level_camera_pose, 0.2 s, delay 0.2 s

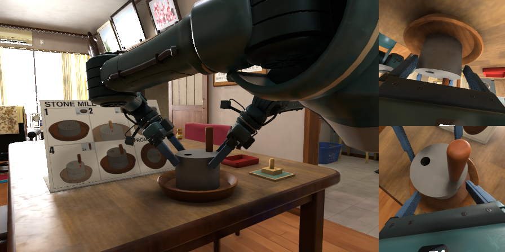R 76 163 724, -64 76 14, 19 -2 98, 110. L -30 163 745, 64 76 -12, 19 0 98, 110. Base. Camera 978, 0 10 100, 100 1 0
R519541431436576514519498598110 L492541436564576488519500598110 B500500500

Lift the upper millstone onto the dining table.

R514541432436576514519498598110 L497541435564576488519500598110
